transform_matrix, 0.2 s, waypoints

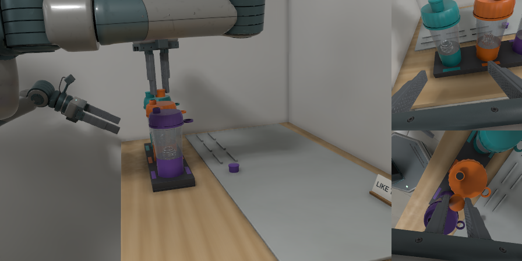R 465 -313 260, 0 1 -100, 81 -58 -1, 31. L 528 -105 131, 43 -75 -50, -87 -50 0, 128. Base. Camera -540 -792 427, 90 34 -26, 33 -94 -7
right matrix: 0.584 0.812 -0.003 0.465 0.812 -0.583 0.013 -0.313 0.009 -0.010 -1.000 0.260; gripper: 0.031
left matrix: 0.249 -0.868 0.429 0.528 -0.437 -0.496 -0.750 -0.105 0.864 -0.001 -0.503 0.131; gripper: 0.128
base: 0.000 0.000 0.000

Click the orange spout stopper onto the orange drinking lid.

right matrix: 0.590 0.808 -0.003 0.482 0.808 -0.589 0.014 -0.287 0.009 -0.011 -1.000 0.258; gripper: 0.021
left matrix: 0.248 -0.868 0.430 0.528 -0.437 -0.496 -0.750 -0.104 0.864 -0.001 -0.503 0.131
